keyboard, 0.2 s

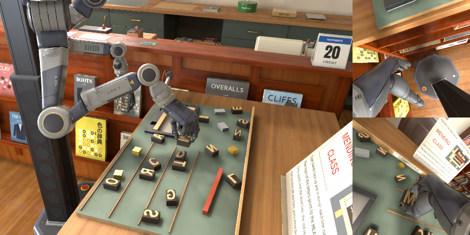R 45 560 825, 3 100 -1, 93 -3 -35, 23, tips 15 20 124, 15 72 125, 7 45 63, -10 42 56, -22 42 50. L -249 655 1224, -53 82 -19, -84 -54 2, 96, tips 15 12 123, 21 -106 124, 4 -106 125, -13 -107 122, -28 -104 102. Base. Camera 645, 1 51 86, 100 -3 0

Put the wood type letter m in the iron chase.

R> a7 f2 w51 q2 x15
